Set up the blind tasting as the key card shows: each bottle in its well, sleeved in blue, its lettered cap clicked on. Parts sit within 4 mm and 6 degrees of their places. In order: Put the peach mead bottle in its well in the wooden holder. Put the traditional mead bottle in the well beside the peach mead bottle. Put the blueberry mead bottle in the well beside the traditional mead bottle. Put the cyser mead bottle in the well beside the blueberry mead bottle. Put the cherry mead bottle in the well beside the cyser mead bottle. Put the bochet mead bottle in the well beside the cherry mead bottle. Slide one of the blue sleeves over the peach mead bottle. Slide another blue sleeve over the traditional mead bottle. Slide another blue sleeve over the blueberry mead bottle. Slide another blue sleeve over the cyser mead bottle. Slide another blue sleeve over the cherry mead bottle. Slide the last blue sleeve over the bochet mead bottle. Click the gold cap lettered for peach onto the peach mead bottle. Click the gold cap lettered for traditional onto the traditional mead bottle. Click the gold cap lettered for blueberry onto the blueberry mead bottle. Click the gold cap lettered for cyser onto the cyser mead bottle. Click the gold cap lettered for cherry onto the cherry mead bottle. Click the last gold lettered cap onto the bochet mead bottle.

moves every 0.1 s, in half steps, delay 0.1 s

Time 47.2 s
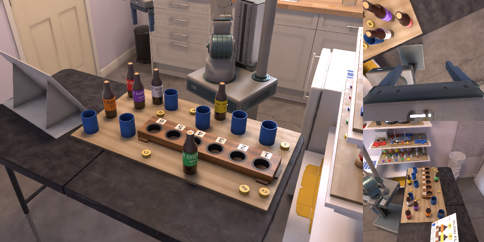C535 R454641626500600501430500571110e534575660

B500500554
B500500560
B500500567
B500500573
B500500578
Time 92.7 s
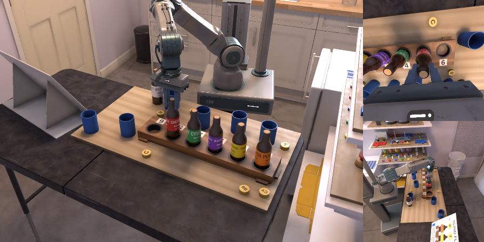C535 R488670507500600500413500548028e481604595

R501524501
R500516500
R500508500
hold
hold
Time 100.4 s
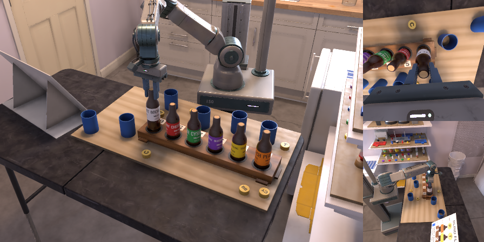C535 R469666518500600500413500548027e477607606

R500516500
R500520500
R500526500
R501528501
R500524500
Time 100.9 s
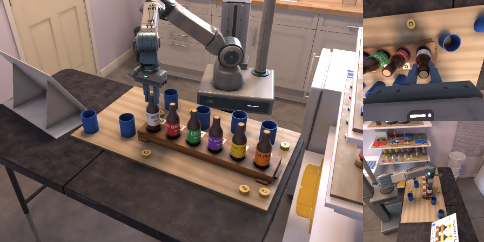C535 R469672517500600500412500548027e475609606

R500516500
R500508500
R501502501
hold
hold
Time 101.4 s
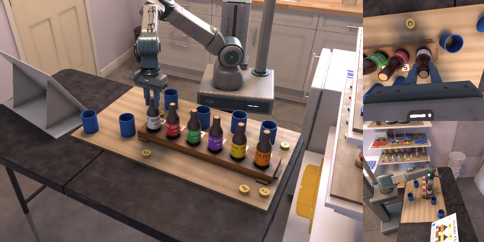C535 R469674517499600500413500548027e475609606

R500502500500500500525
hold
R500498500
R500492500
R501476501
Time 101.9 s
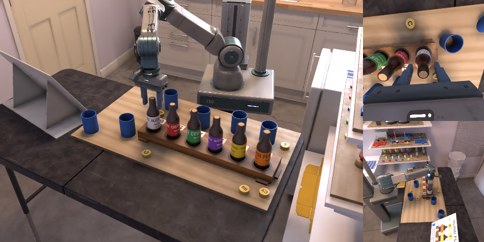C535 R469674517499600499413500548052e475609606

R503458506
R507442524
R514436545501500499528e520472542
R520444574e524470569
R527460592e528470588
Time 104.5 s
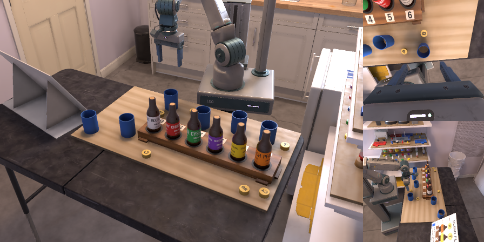C535 R485656568500600500412500548080e521580646

Re569466456
R500498500499502501500e565470455
Re574468446
Re565474444
Re542486458
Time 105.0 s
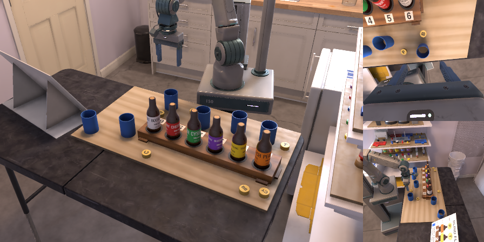C535 R485656568499600500413500549080e537573634

R494500503e533490465
Re518496479
R501500499
hold
hold
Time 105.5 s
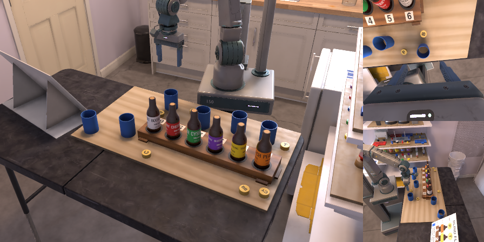C535 R484656568500600500413500549080e542572630

R501520501
R501542501
R500568500
R500584500
R500592500
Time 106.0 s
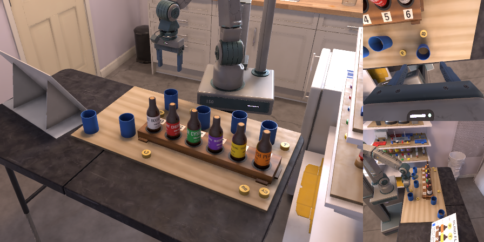C535 R484666568500600500413500549080e542571622

R499592501
R499584501
R499572501
R499558501
R497548503
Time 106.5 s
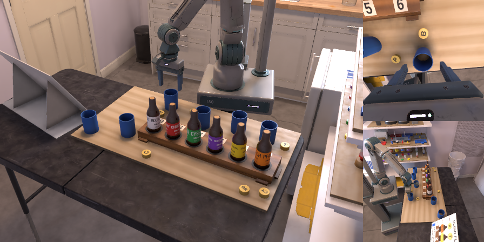C535 R484687568500600500413500548080e544572597

R499534501
R500522500
R501510501
R501504501
hold
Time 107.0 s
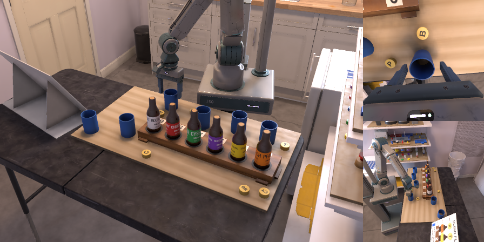C535 R484694568500600500412500548080e543574591

R500500500500500500460
R500500500500500500460
R500500500500500500460
R500500500500500500490
R500500500500500500490
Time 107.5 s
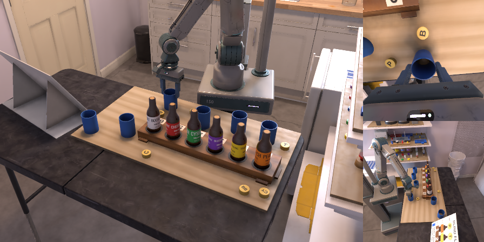C535 R484694568500600500412500548058e543574591

R500500500500500500490
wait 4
R501478499
R504454493
R518432479
R531426460
R545428441
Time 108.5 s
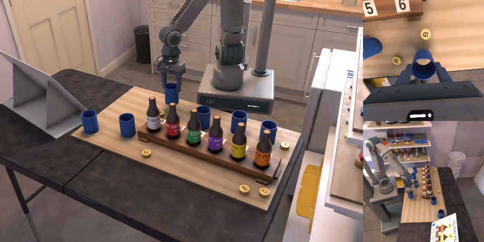C535 R488682564500600500413500548058e544571607

R555434428
R561444419
R564452417
R565458415500500497500
R567460414
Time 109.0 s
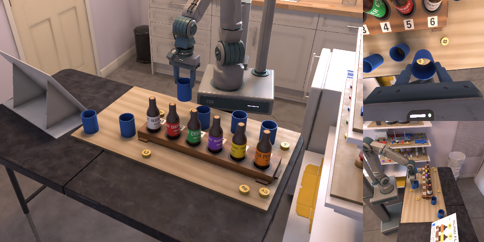C535 R503668544500600500413500549058e545571612

R568462412
R568466412
R567468411
R567466411
R567466411e540510441
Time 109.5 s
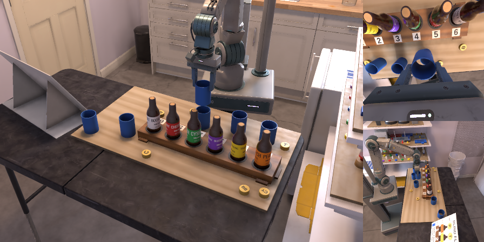C535 R520659522500600500413500549058e551572599

R567466414
R568468412
R565468412
R567468411
R567468411
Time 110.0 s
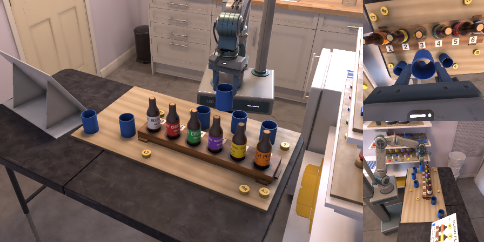C535 R538650499500600500413500549058e561576583

R567468411
R567470411
R568474410
R568482412499498499500
R562492418
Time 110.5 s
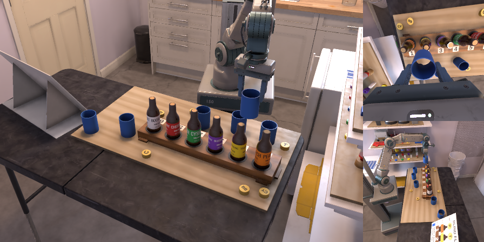C535 R555643477500600500412500548058e569587563

R555504428
R535520451
R518528476
R504520493
hold
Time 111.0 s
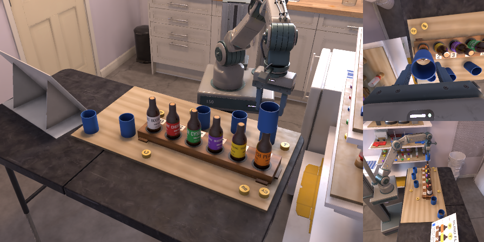C535 R564647466501600500412501548058e571596553

hold
hold
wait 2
R503516506501500501500e514502503
R506534508500500503500
R507556507501500504500
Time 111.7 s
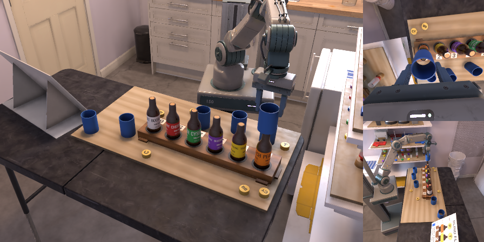C535 R564649466500600500412500548058e573596554

R500566503
R499570501
R499564501
R500562500499500501500
R499566499
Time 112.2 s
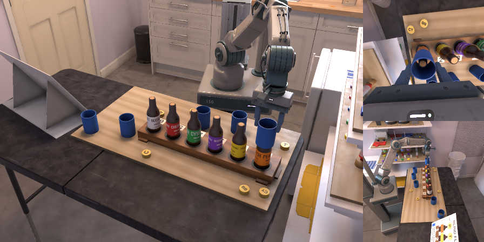C535 R564666467499600501412499548058e576597553

R499566501
R499564501
R499554501
R499544501
R499530501
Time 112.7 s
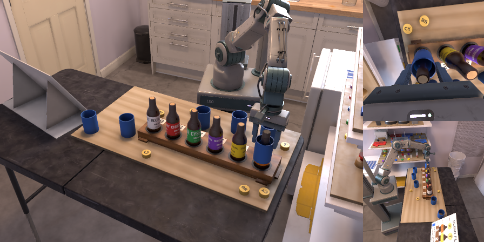C535 R564682467498600500412499548058e577600551

R499522501
hold
hold
hold
R499500501501500501511
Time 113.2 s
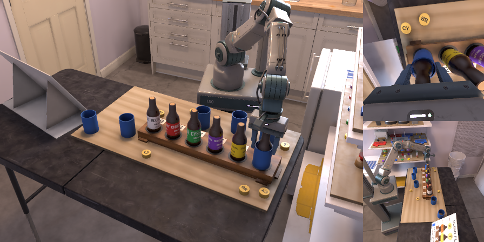C535 R564685467499600500412499548058e577601550

hold
hold
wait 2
R501498499
R503486500
R501466501499500499500
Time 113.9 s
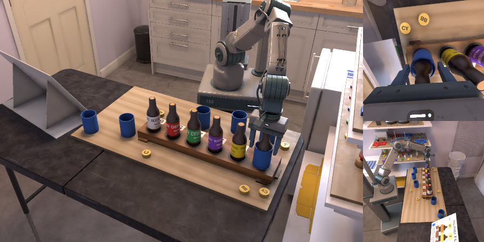C535 R564685467498600501412498548069e577601550

R504448516e501476524
R511440540e504462544
R523454565501500499511e507450564
R531480588e507444578
R534508602e507446583
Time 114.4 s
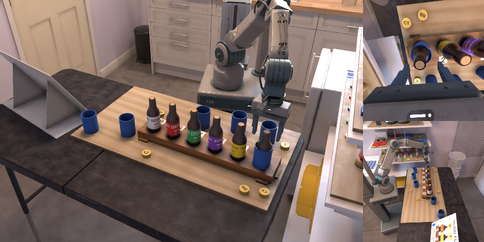C535 R567674476499600500412499548080e578591563

R537528608500500497500e501452583
R534536605
R530538595
R527532578
R521524558
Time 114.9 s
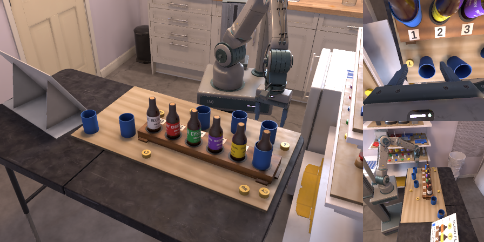C535 R576681502500600500412500548080e577581581

R513514535
R504506516
hold
hold
R499516499
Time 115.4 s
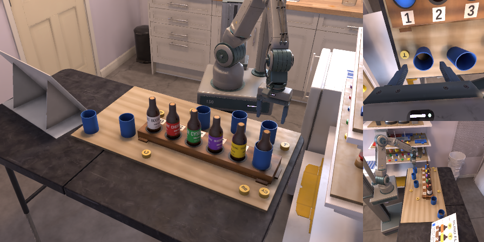C535 R578684508500600500412500548080e576579583

R497534497
R497544497
R499540499
R499532501
R500520500
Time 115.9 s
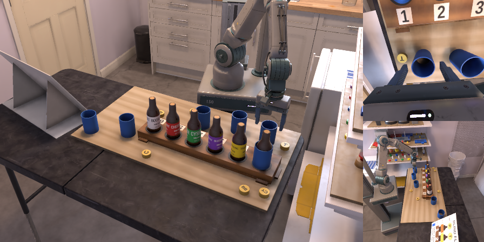C535 R578693508500600500412500548080e579582578

R500510500
hold
hold
R500500500500500500460
R500500500500500500460
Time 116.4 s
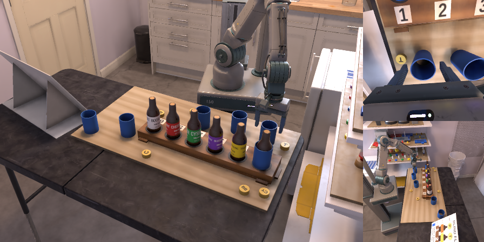C535 R578694508500600500412500548063e579583578

R500500500500500500460
R500500500500500500490
R500500500500500500490
R500500500500500500490
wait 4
R499476499
R499450499
R494420494
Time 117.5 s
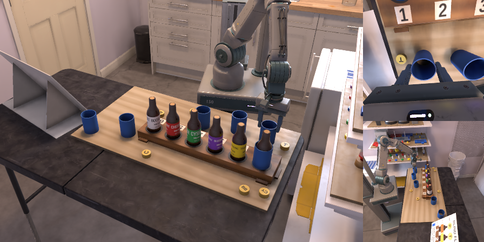C535 R578691507500600500412500548058e578581580

R487404490
R477394477
R466394469e482490510
R455402457
R448410448
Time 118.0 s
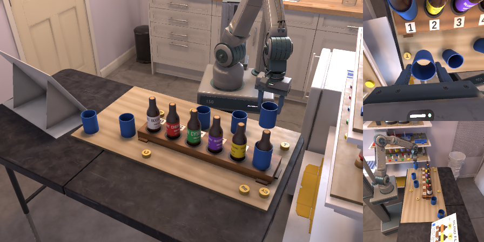C535 R572666503500600500412500548058e572577585

R436420439
R431428433
R428438431
R428446431
R432464435
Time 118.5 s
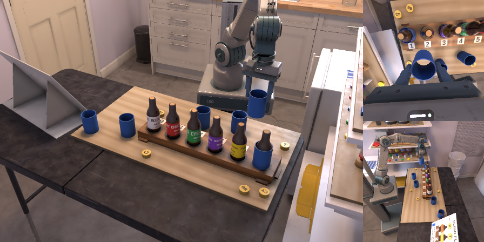C535 R556647487500600500412500548058e569583571

R442484445
R463510463
R482526482
R496522496
hold
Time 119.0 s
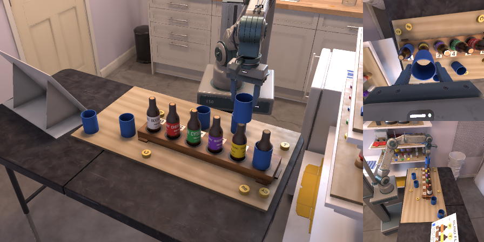C535 R546647476500600500412500548058e567588562

hold
hold
R499516499
R499536499e510506496
R499556499e513508493
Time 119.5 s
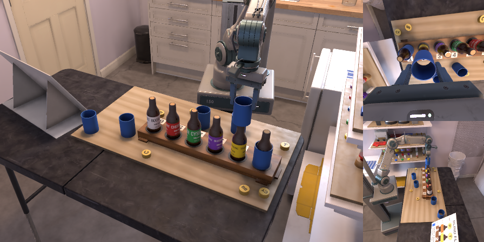C535 R545651476500600500412500548058e567588561

R499566499e513508493
R500568500
R499566501
R499564501499500501500
R499564501
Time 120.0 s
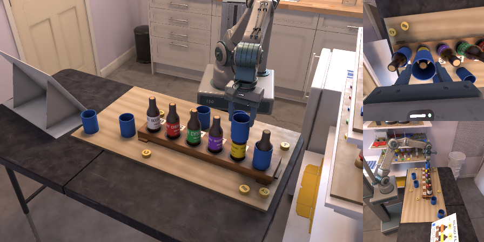C535 R545668476500600500412500548058e570591559

R500564500
R500562500
R499556501
R499544501
R497530500
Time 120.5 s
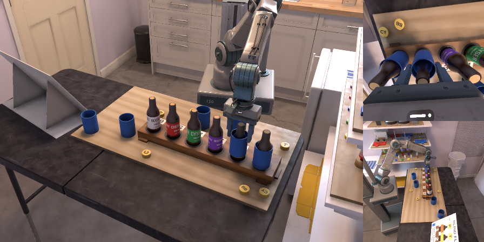C535 R545683476500600500412500548058e571594555

R499520501
R499512501
hold
hold
R500500500500500500511
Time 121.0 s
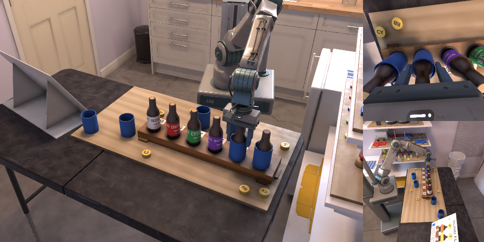C535 R545685476500600499412500548058e571594554

hold
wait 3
R500498500
R500488500
R501470501
R501452513
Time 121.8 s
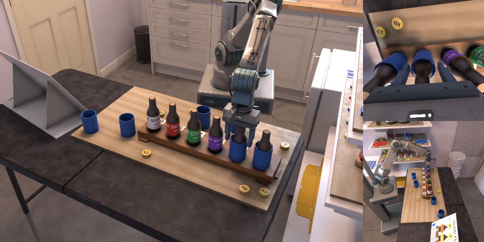C535 R545684476500600499412500548069e570593555

R506440531e501470541
R508448557500500500511e503460559
R513470581e500452574
R514496596e494450579
R517514602501500499500e490456581
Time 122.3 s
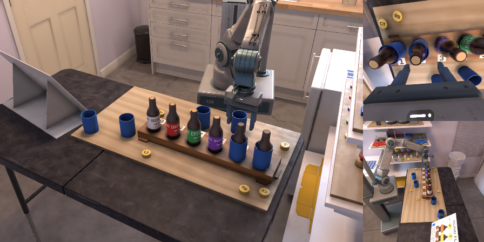C535 R547673489500600499412501548069e570583571

R515528603
R517534602
R515534598
R515530589
R513526572
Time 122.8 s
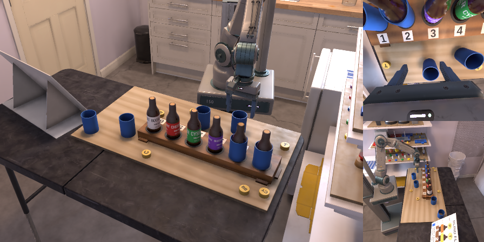C535 R551680515500600499412501548080e564575590

R508518554
R504512533
R503504514
hold
hold
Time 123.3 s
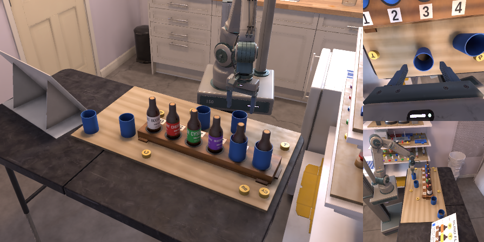C535 R553684525500600499412501548080e561573595

hold
R499518499
R497534497
R496544499
R499540501
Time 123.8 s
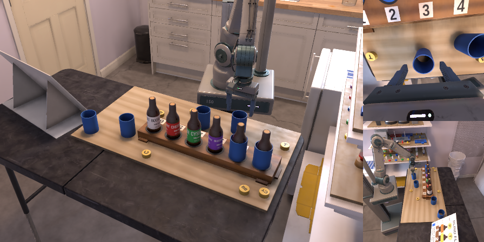C535 R553689524500600500412501548080e564574591

R499530501
R500520500
R500512500
hold
hold
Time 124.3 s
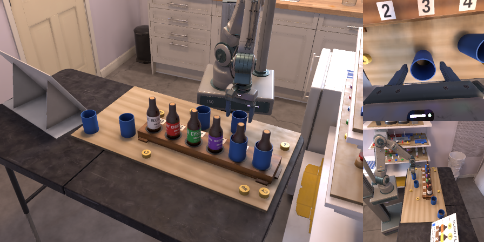C535 R553694524501600500412501548080e566576587

R500498500500500500460
R500498500500500500460
R500500500500500500460
R500500500500500500490
R500500500500500500490
R500500500500500500490
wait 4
R500480500
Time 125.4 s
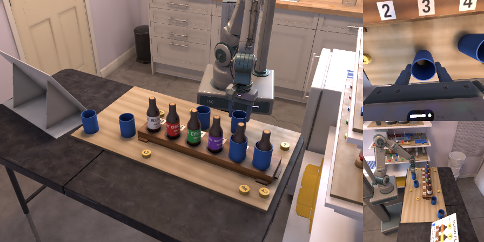C535 R553694524500600500412501548058e566575587

R499458499
R496432496
R493418490
R487408482
R480404472
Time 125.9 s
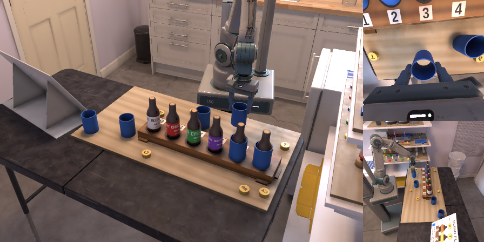C535 R552680523500600499412501548058e558572597

R473408459
R466414449
R461424441e523508463
R455430435e530514448
R453438431e530520434
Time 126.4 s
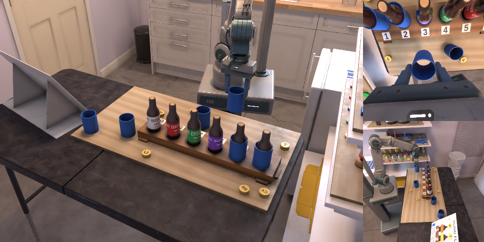C535 R543657511500600500412500548058e560573592

R448442428
R446450426
R448458425
R455476432
R462496445
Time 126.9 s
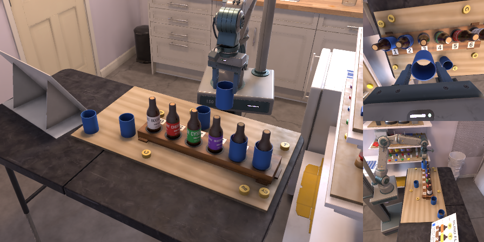C535 R531644493500600500412500548058e563581572

R476514467
R489524486
R497518497
R499508499
hold
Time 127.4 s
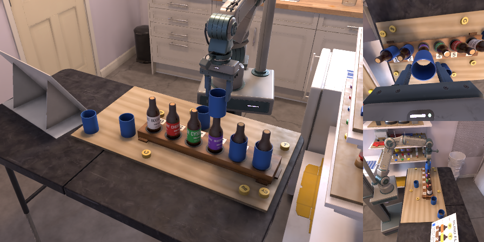C535 R526647487500600500412500548058e562584567

hold
R501520501
R501544501
R501568501
R500578500e513512484
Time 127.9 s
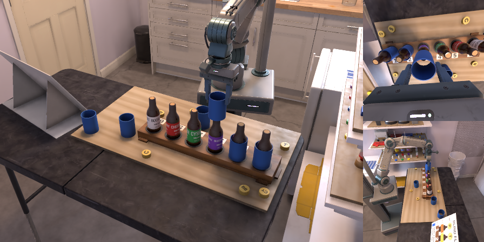C535 R527653487501600500412501548058e563585566

R499578501500500503500
R500572500
R499574501
R499576501
R499570501
